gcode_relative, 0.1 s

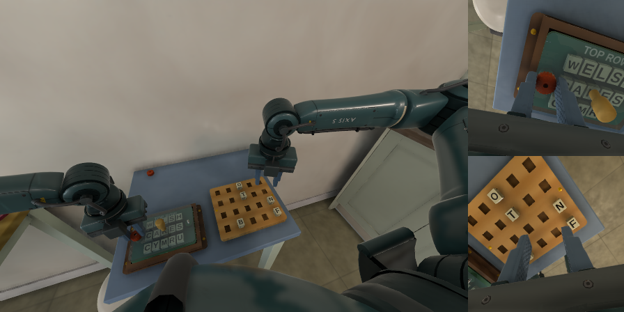R 366 -201 142, 7 -4 -100, -43 -90 1, 40. L 363 179 61, 0 1 -100, 8 -100 -1, 25. Base. Camera 110 -25 494, 72 -22 -65, -29 -96 0

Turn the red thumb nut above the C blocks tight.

T2 G91 G1 X0.1 Y-0.3 Z0.0 A-0.1 B0.1 C-11.7 S0.2
